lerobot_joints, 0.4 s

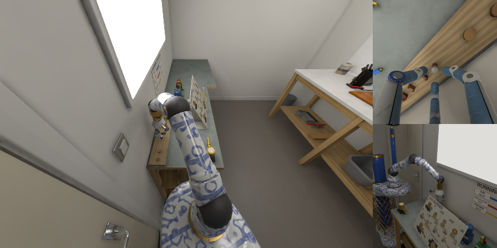R joints 0 50 8 76 -7 54 -70, 622 43 66, 0 0 -100, 19 98 0, 34, tips 0 -25 146, 21 13 146, -22 13 146. Torso joints 582. Base. Camera 14 117 758, 64 -29 -71, -42 -91 0
{"j1.pos": 0.2, "j2.pos": 50.5, "j3.pos": 7.5, "j4.pos": 76.2, "j5.pos": -7.1, "j6.pos": 54.0, "j7.pos": -70.4, "grip.pos": 24, "thumb_x.pos": 0.0, "thumb_y.pos": -25.3, "thumb_z.pos": 146.4, "index_x.pos": 21.2, "index_y.pos": 12.6, "index_z.pos": 146.4, "middle_x.pos": -21.7, "middle_y.pos": 12.6, "middle_z.pos": 146.5, "t1.pos": 582.1, "forward.pos": 0.0, "left.pos": 0.0, "turn_left.pos": 0.0}

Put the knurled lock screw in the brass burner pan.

{"j1.pos": 0.1, "j2.pos": 52.6, "j3.pos": 7.4, "j4.pos": 76.4, "j5.pos": -7.4, "j6.pos": 51.6, "j7.pos": -70.2, "grip.pos": 24, "thumb_x.pos": 0.0, "thumb_y.pos": -25.3, "thumb_z.pos": 146.4, "index_x.pos": 20.7, "index_y.pos": 11.9, "index_z.pos": 146.3, "middle_x.pos": -21.8, "middle_y.pos": 12.6, "middle_z.pos": 146.4, "t1.pos": 582.1, "forward.pos": 0.0, "left.pos": 0.0, "turn_left.pos": 0.0}
